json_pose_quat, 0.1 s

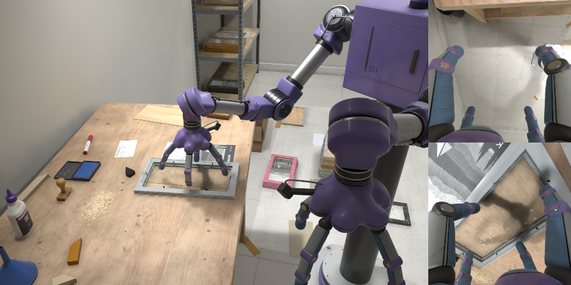R 671 -363 49, 4 -4 -100, 72 69 0, 124, tips 0 -70 179, 117 0 177, 0 74 179, -116 0 177. L 791 319 290, -2 6 -100, -8 -100 -6, 195, tips 0 110 179, 110 0 179, 0 -110 179, -110 0 179. Camera 1265 559 855, -51 -67 -54, -78 62 -4
{"right": {"position": [0.671, -0.363, 0.049], "rotation": [0.025, 0.391, 0.920, -0.009], "gripper": 0.124, "thumb": [0.000, -0.070, 0.179], "index": [0.117, 0.000, 0.177], "middle": [0.000, 0.074, 0.179], "ring": [-0.116, 0.000, 0.177]}, "left": {"position": [0.791, 0.319, 0.290], "rotation": [0.031, -0.999, 0.038, 0.011], "gripper": 0.195, "thumb": [0.000, 0.110, 0.179], "index": [0.110, 0.000, 0.179], "middle": [0.000, -0.110, 0.179], "ring": [-0.110, 0.000, 0.179]}}

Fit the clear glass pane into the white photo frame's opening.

{"right": {"position": [0.670, -0.363, 0.048], "rotation": [0.028, 0.391, 0.920, -0.009], "gripper": 0.109, "thumb": [0.000, -0.049, 0.175], "index": [0.116, 0.000, 0.177], "middle": [0.000, 0.042, 0.174]}}
